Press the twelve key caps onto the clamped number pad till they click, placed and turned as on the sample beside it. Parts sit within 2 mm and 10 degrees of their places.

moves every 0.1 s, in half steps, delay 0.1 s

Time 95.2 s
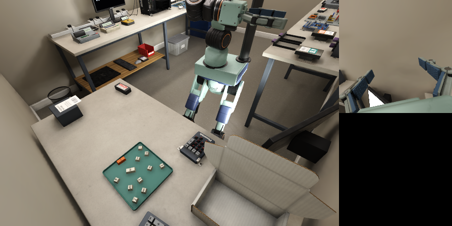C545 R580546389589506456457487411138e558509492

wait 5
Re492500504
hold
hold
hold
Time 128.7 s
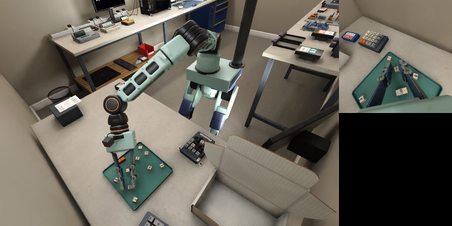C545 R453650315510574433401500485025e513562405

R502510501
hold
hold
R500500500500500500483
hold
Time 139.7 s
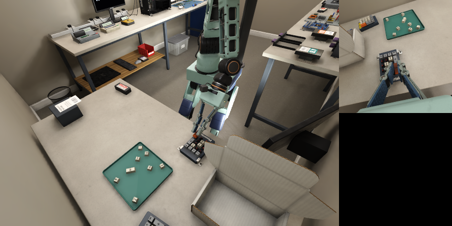C545 R520643369455576452427500568013e544515448

hold
R500498500
R500500500
R500510500
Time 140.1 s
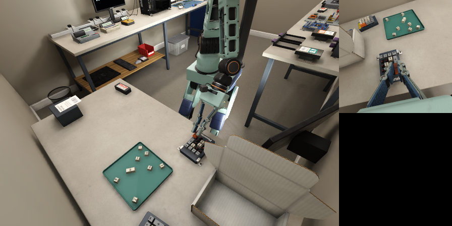C545 R520643369456576452427500568013e544515448

R499518502
R497520501
R500518500
R500516500
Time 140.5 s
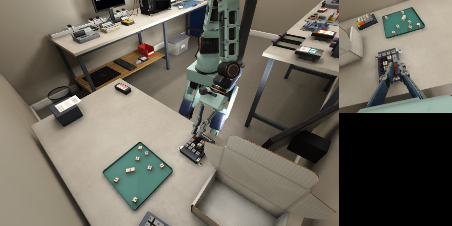C545 R519647369455576452427500568013e544517445

R500514500
R500514500
R500518500
R500518500
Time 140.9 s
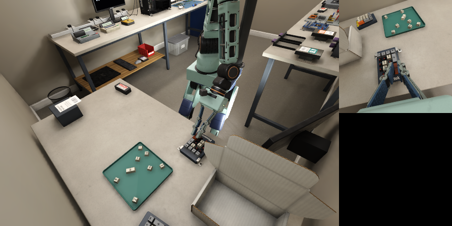C545 R519648369455575452427500568013e544518443

hold
hold
R501508498
R501500498503500499510
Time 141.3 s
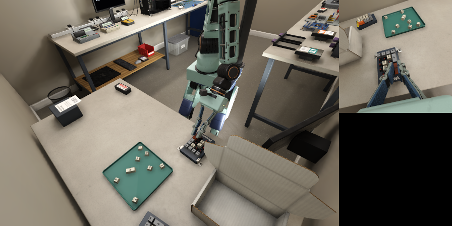C545 R519648369455575452427500568013e544518443

R500498500501498498508
hold
hold
R500496500
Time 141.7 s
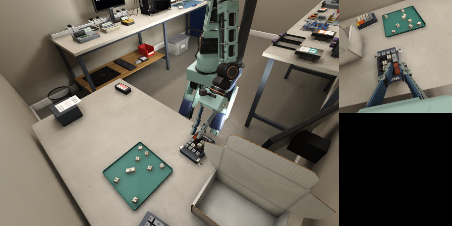C545 R519648369456576452426500568022e544517444

R500484500
R494472500500504500503
R457470502503518499500
R416476504506534496500
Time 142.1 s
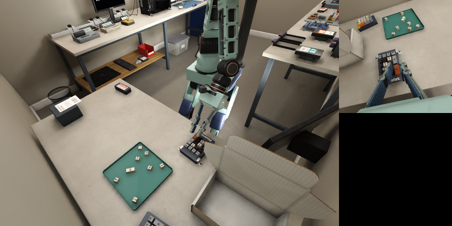C545 R518644369455576453428500570025e544516447

R389486497505548491500
R380492485505556491500
R389500467506558489500
R399506449504558489500
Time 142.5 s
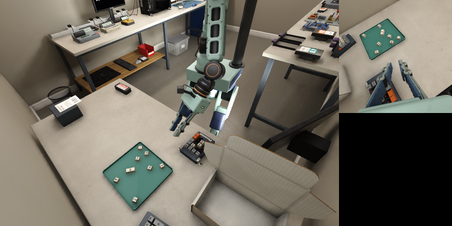C545 R494641367446581475459500591025e539518444

R410512430503560491500
R425516418501558492500
R443518410499552491500
R456518408496544492500
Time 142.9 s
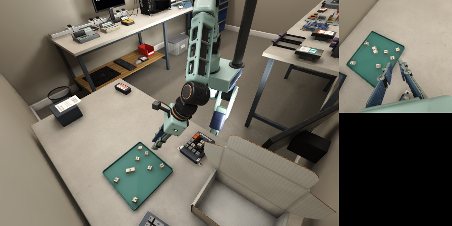C545 R476644351449586502502499600025e527532424

R469520419496536494500
R480522431497528497500
R488516455496516499500
hold
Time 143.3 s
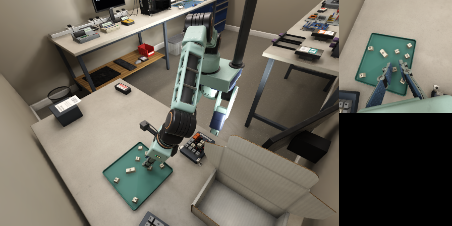C545 R470649335455588514528498596025e520554407

hold
R501496498
hold
R501508498
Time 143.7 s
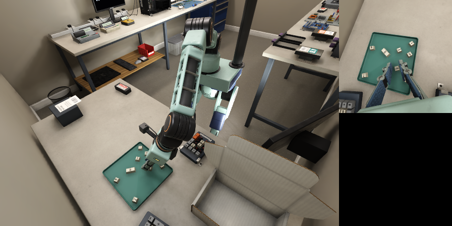C545 R470649334455588513528500596025e520557405

R501520496
R501522496
R501512498
hold
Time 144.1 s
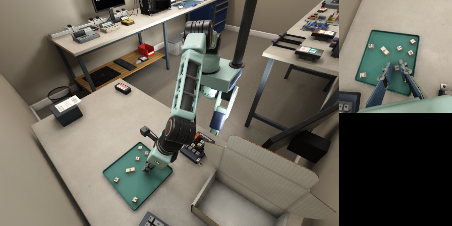C545 R470652333455588513528500596025e520559404

hold
R500500500500498500483
hold
hold
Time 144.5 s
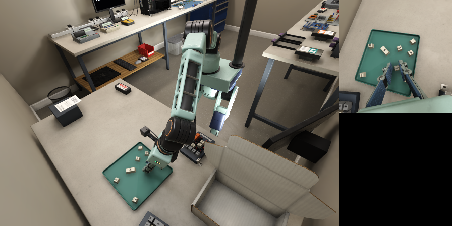C545 R470653334455588513528500596020e520559404

hold
hold
hold
hold
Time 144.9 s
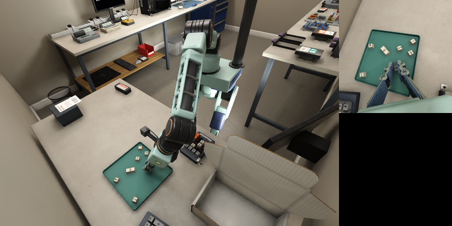C545 R470653334455588513527500596013e520559405

hold
R504482501
R506466506500498500500
R511458527501480504500
R515462552501462509500
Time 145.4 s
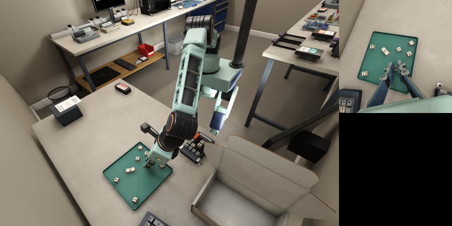C545 R471648335454588512525500597013e520556406

R523464568500450511500
R526470575500442513500
R531478579502436513500
R537482581500426511500
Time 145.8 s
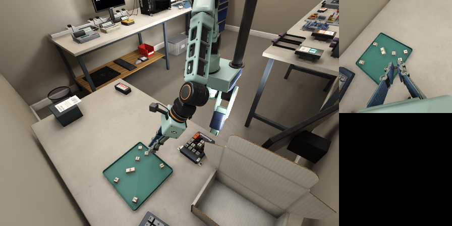C545 R476640350445583489484502599013e526533423

R543484577499420508500
R542490562500430506500
R535496538501448503500
R526502522502458501500
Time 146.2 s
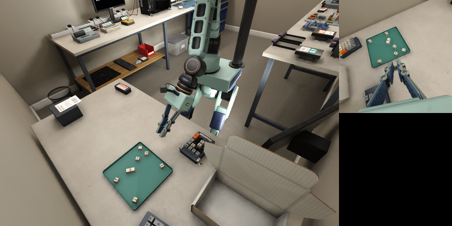C545 R484636364453579460436501577013e534517447

R522500523500460500500
R522498521500464500500e485490541
R521500512500468500500e475494534
R519500507500472500500e471496528
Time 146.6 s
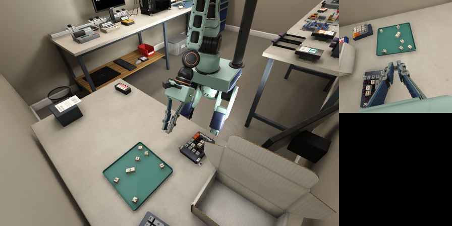C545 R489636368466579448417500555013e533514456

R520500505502472501500
R518500504502472501500
R518500504500472500500
R520498505501472498500
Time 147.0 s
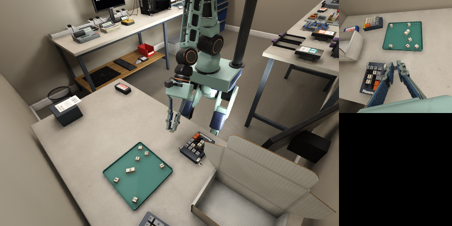C545 R493636370477579443407499537013e527513462

R527496497501462498500
R535500491503452499500
R538500490503448499500
R552502480506436500500
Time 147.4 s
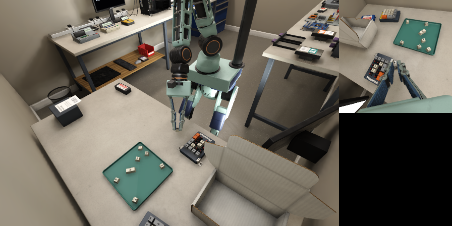C545 R500636369496580441400500507013e515515469

R568506465508422501500
R577514451511418504500e425550448
R578520441513422507500e442554418
R568524446512436508500e464550411
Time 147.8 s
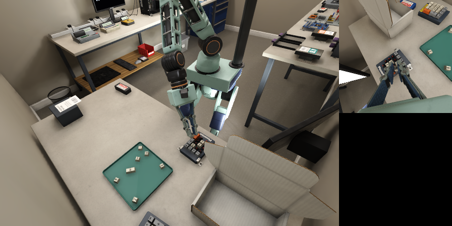C545 R515638361526585454413499451013e499523465

R551528457508454507500e481542423
R530522475503474503500
R512510489
R503500499500500500500
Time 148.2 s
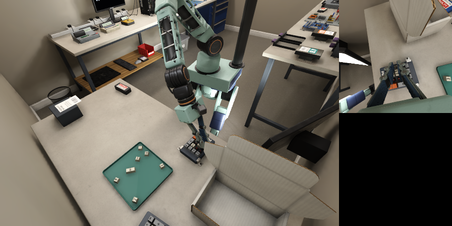C545 R525643353535588468432500427013e493533449

hold
hold
R499502502
R501506504500498500500
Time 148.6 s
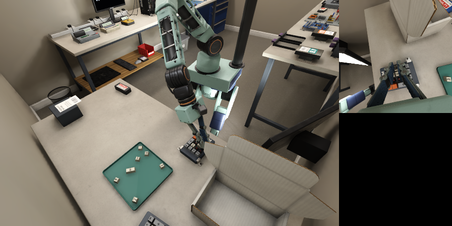C545 R525643353534588468432500427013e493533448

R501510503
R502512501
R502514501
R499516502
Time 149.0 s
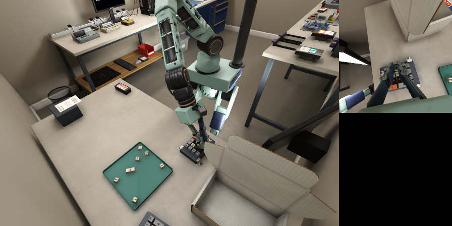C545 R525645353535588468432500426013e492534448

R500516500
R500514500
R500514500
R500518500
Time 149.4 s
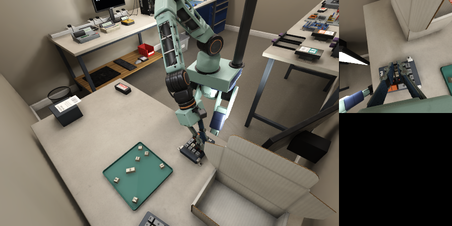C545 R525648353535588468432500426013e492535447

R500518500
hold
hold
R500508500
R500500500502500501510
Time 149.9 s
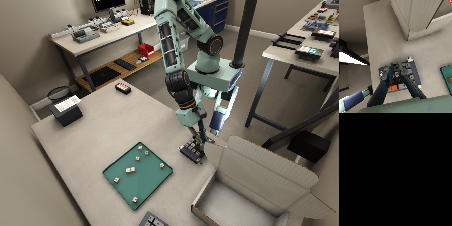C545 R525648353535588468432500426013e492535446

R500498500500500500508
hold
hold
R500498500
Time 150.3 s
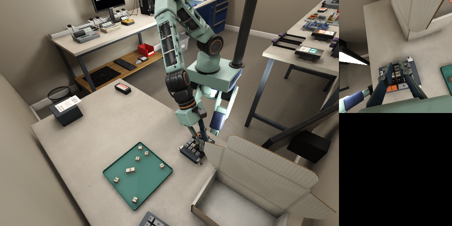C545 R525648353535588468432500426022e492535447

R500484500
R496472501502496501503
R478466503504474506500
R458468504509450512500e479524488
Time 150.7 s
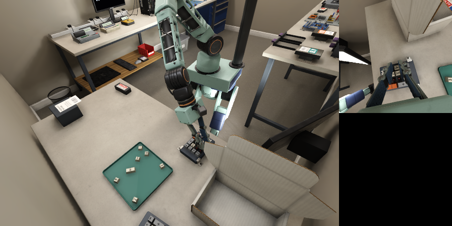C545 R524644354535589470435500424024e493533448

R442474503510432519500e473540469
R437482503508422520500
R436486501505416521500
R439490499503416520500
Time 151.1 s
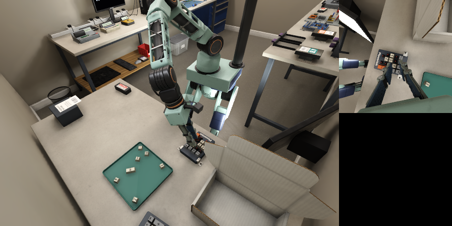C545 R512638354533594494483499401025e488540443

R441492498500416517500
R444492497497416514500e495536466
R445494493495416513500e495532473
R450496491494418511500e498526476
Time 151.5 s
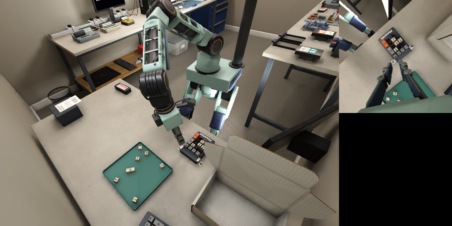C545 R499636354520598510546499411025e487549434

R451496489495416507500e499524478
R452496487496414505500e497528480
R454498486497416503500
R457500483499418504500
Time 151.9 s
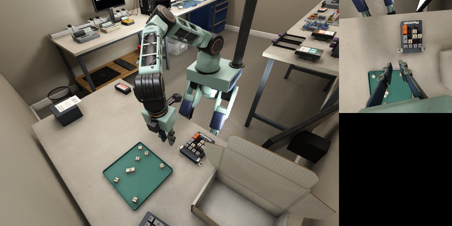C545 R488635351508599514590499456025e486555429

R459502479499416502500
R462502476502416501500
R463502474504416501500e511530470
R466502471505416504500e511530468
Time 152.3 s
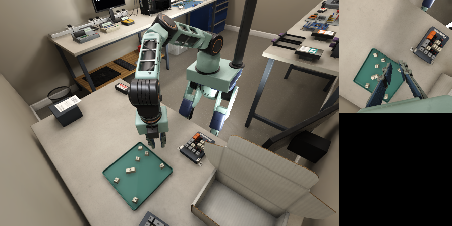C545 R479635346497599516598500518025e487560424

R469504468507416505500
R470506466508416507500
R473506463509416512500
R475506462508416513500
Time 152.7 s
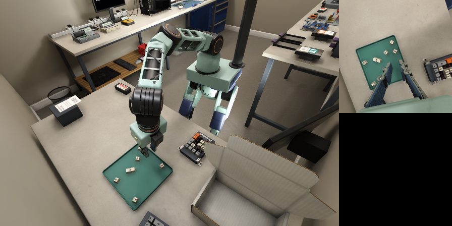C545 R472636339483597516568500573025e491566417

R479508458507416515500e506502496
R479510458504416518500e492496506
R480510455503416520500e487488519
R483508453498418523500e480480527
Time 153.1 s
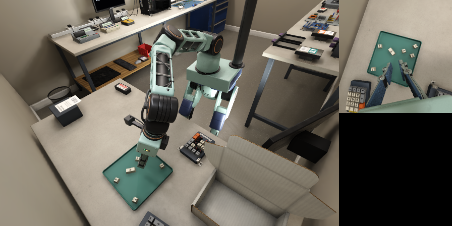C545 R467638330465594504511500599025e493567415

R484512450496416524500e470480538
R483514452491416524500e462478546
R485518448487414525500e453486553
R487520447481416523500e448498558
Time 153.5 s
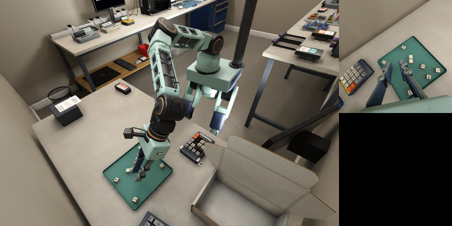C545 R463641319455585474449500586025e487563422

R489522447477420522500e445512559
R490526452475426517500e445528553
R493526461480444510500e454536539
R493524472483462507500
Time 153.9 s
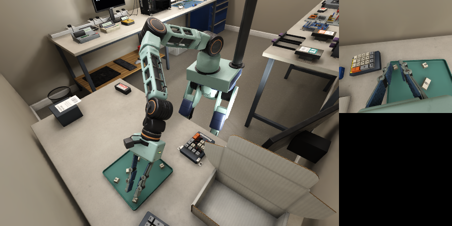C545 R461646308468572439411499545025e476566433

R497514484490480503500
hold
hold
hold
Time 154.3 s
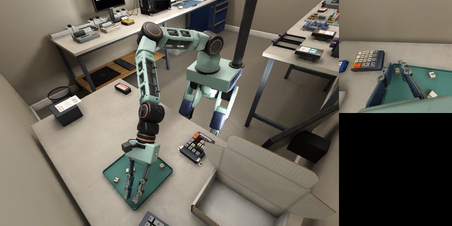C545 R461649305475568431406499533025e472570436

hold
hold
R497500501
hold
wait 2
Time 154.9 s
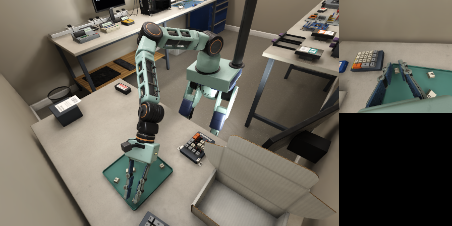C545 R460649305475568431406500534025e472570436

R504514501499498497495
R506528502
R502524501
R503510499
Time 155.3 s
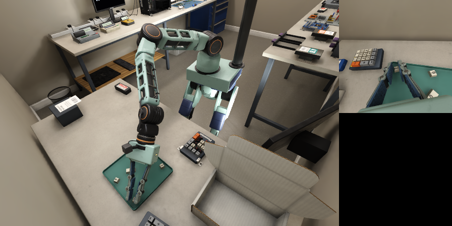C545 R461653306476568430406501533020e471572436

R500502500
hold
R500502500500500500488
hold
hold
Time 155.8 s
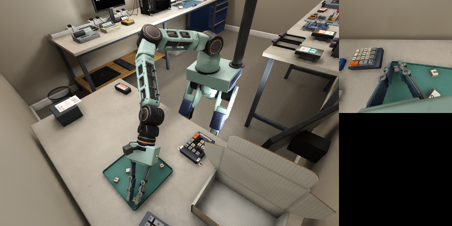C545 R461653305476568430406501533017e471572436

hold
hold
hold
hold
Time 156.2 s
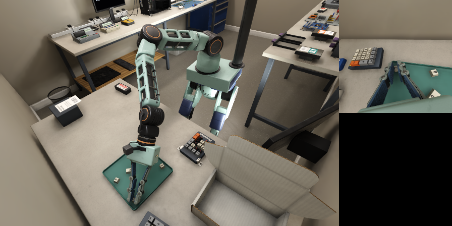C545 R461653305476568430406501533014e471572436

hold
R500482500
R502466505501502498500
R511470529503520499500e507468509
R521486554502540501500e513464505
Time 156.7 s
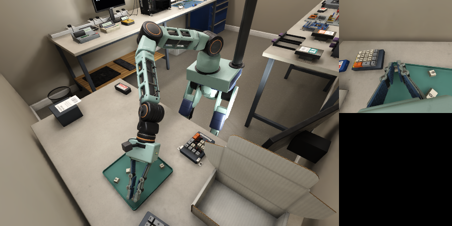C545 R461649307475568431407501535014e472570437

R528494570500556500500e522464493
R533496582500566500500e531468477
R530500583499566502500e535478466
R528504578500564500500e536488460
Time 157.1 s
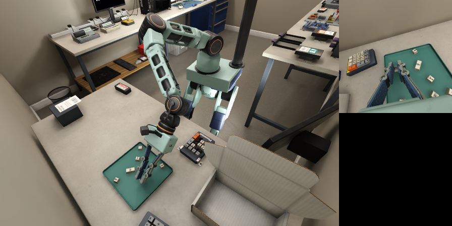C545 R467648323449568447429502571014e476562436

R521508561502550501500e530498462
R516512540502534501500e521506471
R508518520502518501500
R502524507
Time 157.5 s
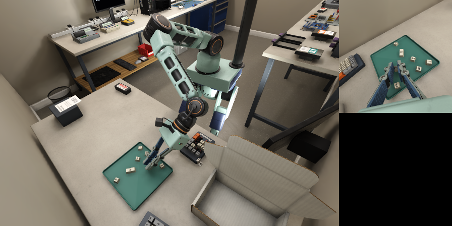C545 R472649334435568466455501589014e482561429

R500520500
R498512499
R500504500
hold
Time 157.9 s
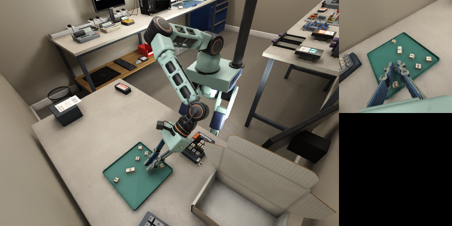C545 R471653335434568468456500590014e482563427

hold
R500500500
R500500500500500500511
hold
hold
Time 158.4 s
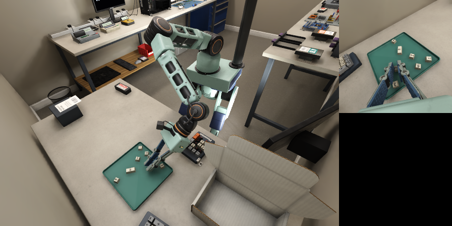C545 R472653335434568467456500590016e482563427

hold
R500498500
R500484500
R500472500498496499500
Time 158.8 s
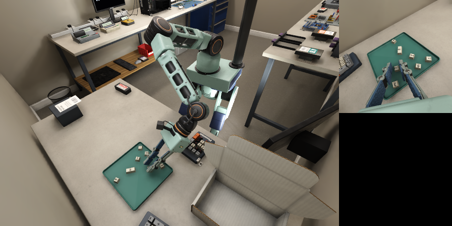C545 R472653335434568468456500590025e482563427

R499478502495476507500e480478538
R499494504492452512500e465480562
R498502506489432513500
R498502506490422509500e443486611
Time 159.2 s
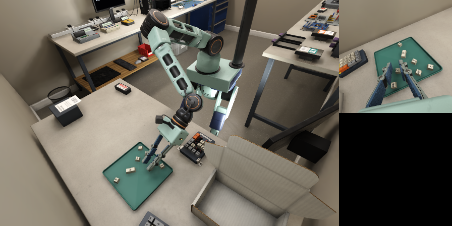C545 R471649335441562449435501576025e479559434

R498502506496418505500
R497504503502418501500
R494504504507422498500e474500584
R495504502511426498500
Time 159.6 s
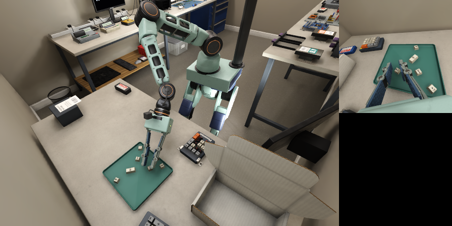C545 R471650336479560423404500526025e469556457

R497502497513432498500
R497496490516436502500e564444423
R496496492520442503500e568460403
R498492493518452504500e554484415
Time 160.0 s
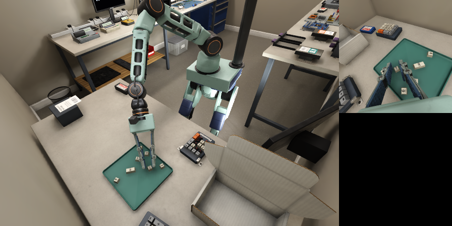C545 R469650335517568429403500477025e475549454

R501500498515466505500e537500437
R501500498509484503500
R503500499504496501500
hold
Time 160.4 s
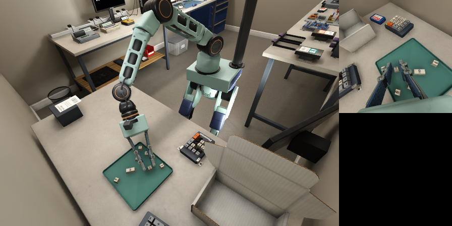C545 R469649334529575441410500457025e483547440

hold
hold
R500502500
R501514503
R504524501501498498500e503508486
